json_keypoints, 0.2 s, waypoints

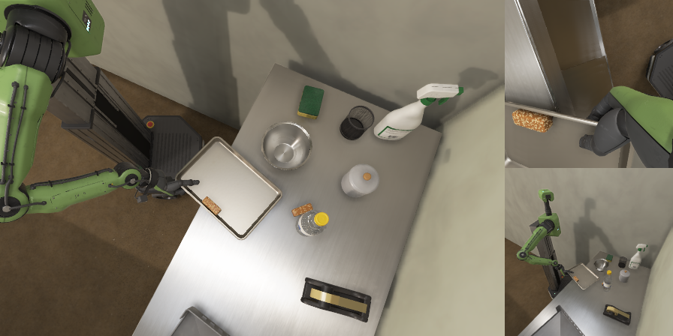R 363 -364 7, 97 19 -16, -13 -18 -98, 1, tips 16 39 124, 22 56 126, 6 54 126, -13 51 123. Camera 543 -582 1024, 1 26 -97, 100 0 1
{"arm": {"points": [246.4, -386.7, 26.0, 363.9, -361.8, 16.9, 361.3, -365.5, -3.4], "thumb": [15.9, 39.0, 124.4], "index": [21.8, 55.9, 126.5], "middle": [5.5, 53.8, 126.1], "ring": [-13.2, 51.2, 122.7]}}

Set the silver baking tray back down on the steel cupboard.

{"arm": {"points": [246.7, -386.3, 26.5, 364.5, -361.0, 19.4, 361.2, -365.6, -5.5], "thumb": [15.9, 36.0, 123.4], "index": [21.8, 58.9, 125.5], "middle": [5.5, 56.8, 125.1], "ring": [-13.2, 55.2, 122.6]}}
